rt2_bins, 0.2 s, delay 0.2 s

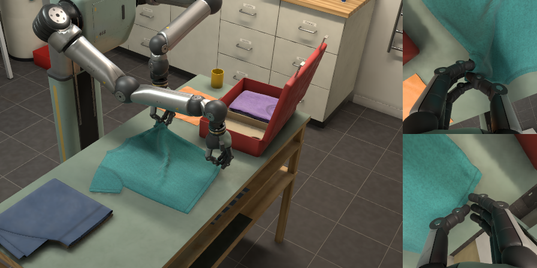R 713 -77 52, 5 14 -99, 64 76 13, 0, tips 0 -8 143, 23 6 146, 0 9 147, -23 6 146. L 424 -45 88, 16 -9 -98, -51 -86 -1, 0, tips 0 1 141, 23 2 143, 0 -14 148, -23 4 141. Base. Camera 1445 -1323 1190, -45 68 -58, 82 57 5

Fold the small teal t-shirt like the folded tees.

0 124 132 128 124 127 151 229 128 125 128 128 131 128 128 131 128 128 131 128 127 135 122 130 133 126 254 128 128 128 128 128 128 128 128 128 128 128 128 128 128 128
